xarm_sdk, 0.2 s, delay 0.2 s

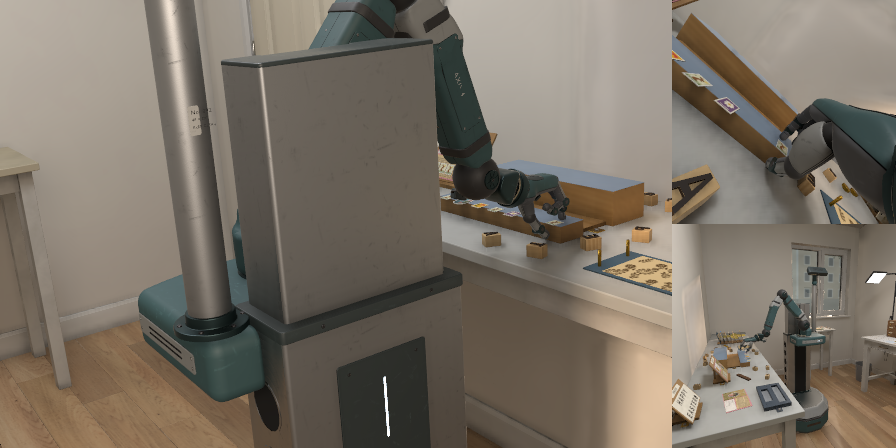R 89 -565 832, 1 -48 -88, 2 -88 48, 21, tips 15 22 124, 15 72 125, 6 43 74. Base. Camera -914 524 1283, 81 -51 -28, -55 -83 -8
arm.set_servo_cartesian([89.3, -564.6, 832.2, 151.5, 0.0, 1.5])
arm.set_gripper_position(182)
arm.move_thumb(15.0, 22.1, 124.1)
arm.move_index(15.0, 71.9, 125.3)
arm.move_middle(6.4, 43.3, 74.2)
base.move(0.0, 0.0, 0.0)

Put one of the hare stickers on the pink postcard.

arm.set_servo_cartesian([89.1, -559.8, 831.9, 151.7, 0.0, 1.5])
arm.set_gripper_position(180)
arm.move_thumb(15.3, 22.6, 124.1)
arm.move_index(14.9, 71.6, 125.3)
arm.move_middle(6.2, 43.7, 74.5)
base.move(-0.1, 0.0, 0.0)
